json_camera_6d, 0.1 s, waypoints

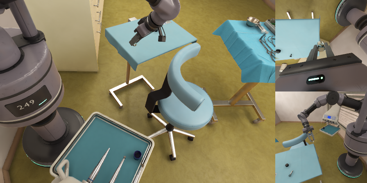R -15 -254 811, -49 21 85, -66 55 -51, 29. Camera 665, 11 -59 -80
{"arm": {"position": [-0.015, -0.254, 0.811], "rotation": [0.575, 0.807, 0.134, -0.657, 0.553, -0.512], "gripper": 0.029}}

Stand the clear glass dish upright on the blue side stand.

{"arm": {"position": [-0.012, -0.279, 0.896], "rotation": [0.477, 0.876, 0.073, -0.772, 0.458, -0.441], "gripper": 0.020}}
